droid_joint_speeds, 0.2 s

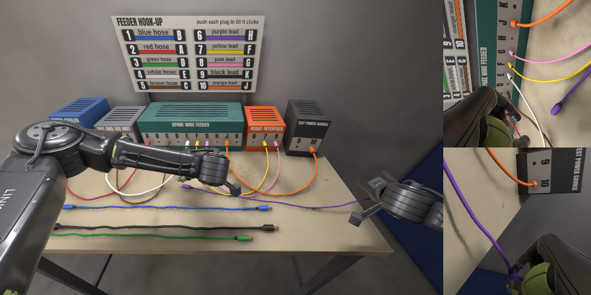R joints 59 87 -75 123 21 -68 32, 438 -494 65, 10 -70 -70, 99 13 1, 3, tips 16 34 124, 16 58 126, 7 45 63, -11 42 56, -22 42 51. L joints 97 20 -105 110 46 -109 64, 489 136 105, 10 70 -71, -99 13 -1, 13, tips 15 -27 124, 15 -67 126, 7 -43 74, -10 -40 66, -22 -39 59. Torso joints 395. Base. Camera 109 1 516, 79 1 -62, 1 -100 0

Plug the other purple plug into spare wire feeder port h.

[0.01, -0.01, 0.01, 0.00, 0.01, -0.01, -0.01, 1.00, 0.000, 0.000, 0.000, 0.000, 0.000, 0.000, 0.000, 0.000, 0.000, 0.000, 0.000, 0.000, 0.000, 0.000, 0.000, 0.00, 0.01, 0.00, 0.00, 0.00, 0.00, 0.00, 0.86, 0.000, 0.000, 0.000, 0.000, 0.000, 0.000, 0.000, 0.000, 0.000, 0.000, 0.000, 0.000, 0.000, 0.000, 0.000, 0.000, 0.000, 0.000, 0.00]
